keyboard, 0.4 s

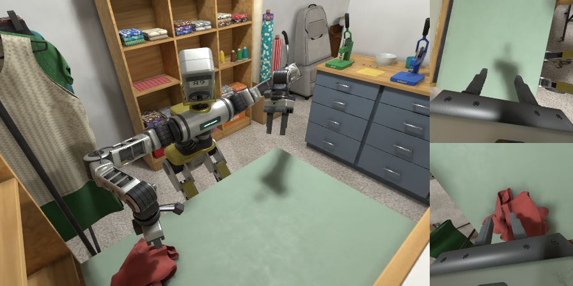R -222 642 431, -4 99 10, 40 11 -91, 36. L 203 513 793, -15 85 -50, -57 34 75, 60. Base. Camera 1523, -4 57 82, 100 7 0

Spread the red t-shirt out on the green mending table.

R> a2 f31 w4 e1 x3
